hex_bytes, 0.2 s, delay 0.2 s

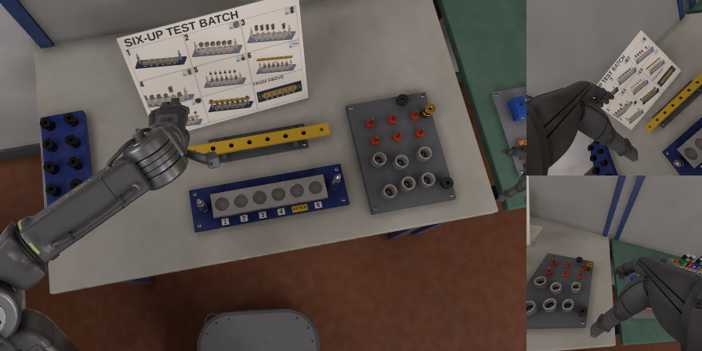R 500 939 247, -32 94 10, 24 -1 97, 81, tips 13 -11 103, 20 89 104, 5 90 105, -9 34 56, -18 32 51. L -148 811 288, 0 100 0, 6 0 -100, 81, tips 13 10 103, 18 -89 104, 3 -90 105, -11 -90 102, -24 -88 86. Base. Camera 1170, 0 97 25, 100 0 0

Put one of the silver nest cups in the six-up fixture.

9019069608677466D0000800800800800800800800800800800800800800800800800800800800800800000800800800800800800800800800800800800800800800800800800
